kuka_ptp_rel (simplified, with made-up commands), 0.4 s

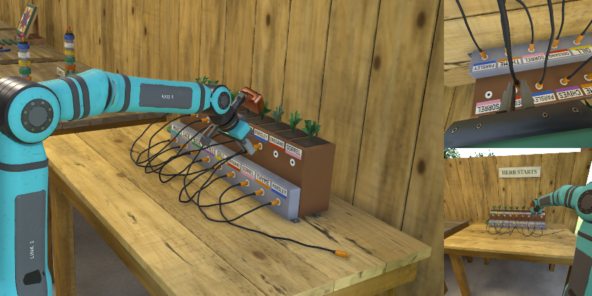R joints -20 -2 103 -8 38 12, 741 233 1005, 64 15 -75, -22 98 0, 12. Base. Camera -48 -1141 1547, 43 84 -32, 90 -44 5

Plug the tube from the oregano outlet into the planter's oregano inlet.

PTP_REL {A1 0.41, A2 3.21, A3 -2.27, A4 -3.66, A5 -0.34, A6 5.23}
GRIP(0.3)
